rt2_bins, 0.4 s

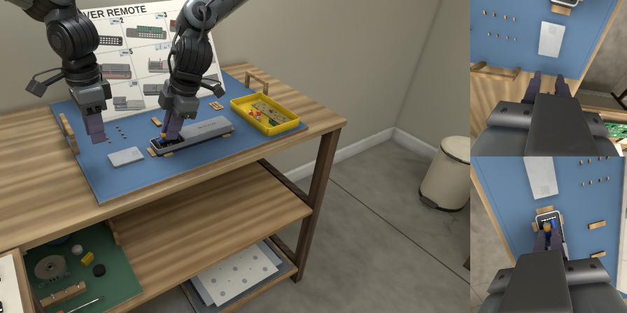R 263 73 64, 19 24 -95, 98 -5 19, 13. L 277 241 109, 0 1 -100, -100 0 0, 31. Base. Camera -412 356 530, 65 -47 -60, -56 -83 4

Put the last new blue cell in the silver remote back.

0 128 130 122 128 128 128 230 128 128 128 128 128 128 170 128 128 128
